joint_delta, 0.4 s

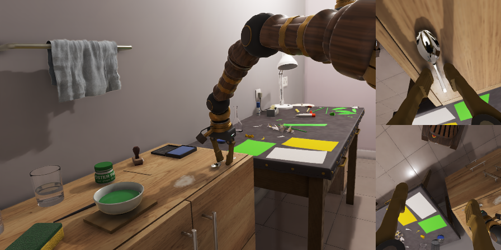R joints 122 6 85 79 121 94 -107, 428 33 330, 0 0 -100, 0 100 0, 100. L joints 106 10 -4 55 15 -40 -72, 636 320 18, 20 -11 -97, 77 64 9, 21. Torso joints 371. Camera -241 549 340, 97 -12 -21, -14 -99 -7

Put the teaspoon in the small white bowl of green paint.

R500499500498500501499500 L494500501494500500500479
